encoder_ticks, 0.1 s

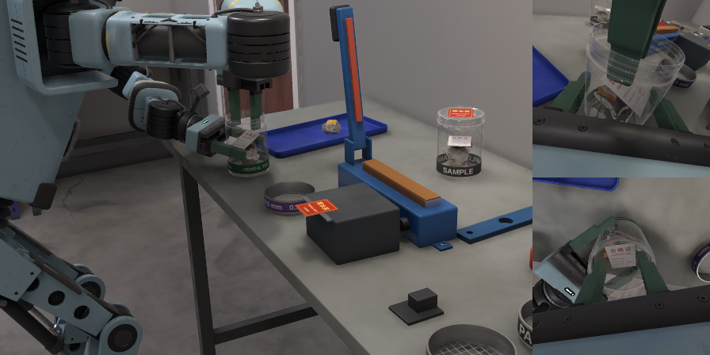R joints 116 60 -90 129 -90 91 54, 387 -253 107, -5 -1 -100, 25 -97 0, 45. L joints 82 -1 -100 99 -23 -48 -97, 389 -258 54, 53 -82 -21, -84 -54 1, 81. Torso joints 380. Base. Camera -311 -1431 527, 49 79 -37, 83 -55 -6
3367,2736,1028,3519,1022,3079,2664,45,2985,2034,905,3173,1781,1505,940,81,380,0,0,2048

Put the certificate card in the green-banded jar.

3367,2736,1028,3519,1022,3079,2664,45,2986,2034,903,3172,1781,1505,939,75,380,0,0,2048
